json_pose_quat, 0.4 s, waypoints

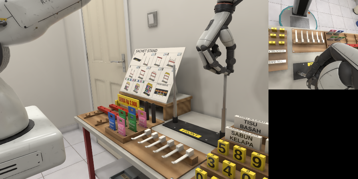R 750 -162 270, 34 -26 -90, -71 56 -43, 0, tips 21 57 175, 32 72 175, 8 71 173, -14 59 86, -30 57 76. Base. Camera 89 -515 376, 57 79 -22, 80 -60 -7
{"arm": {"position": [0.750, -0.162, 0.270], "rotation": [0.097, -0.427, 0.877, -0.196], "gripper": 0.000, "thumb": [0.021, 0.057, 0.175], "index": [0.032, 0.072, 0.175], "middle": [0.008, 0.071, 0.173], "ring": [-0.014, 0.059, 0.086], "little": [-0.030, 0.057, 0.076]}, "base": [0.000, 0.000, 0.000]}

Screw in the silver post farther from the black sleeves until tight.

{"arm": {"position": [0.746, -0.159, 0.271], "rotation": [0.096, -0.427, 0.878, -0.194], "gripper": 0.023, "thumb": [0.022, 0.045, 0.177], "index": [0.034, 0.088, 0.178], "middle": [0.009, 0.089, 0.178], "ring": [-0.014, 0.057, 0.094], "little": [-0.030, 0.056, 0.084]}}
